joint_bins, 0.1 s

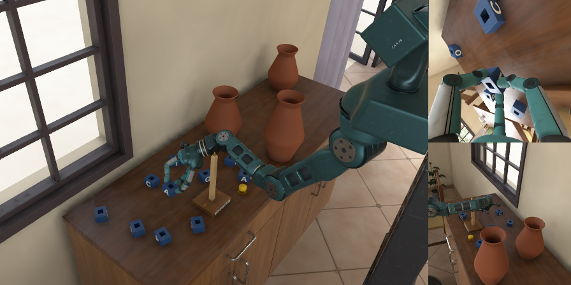R joints 16 28 70 62 -63 136, 626 23 76, 21 54 -82, -85 -32 -43, 31, tips 0 -33 152, 4 2 143, -30 17 153. Torso joints 762. Base. Camera -46 841 1094, 42 -67 -61, -82 -56 5

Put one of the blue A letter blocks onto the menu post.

130 131 127 138 117 103 28 128 128 128 128 128 128 128 128 128 128 128 128 128
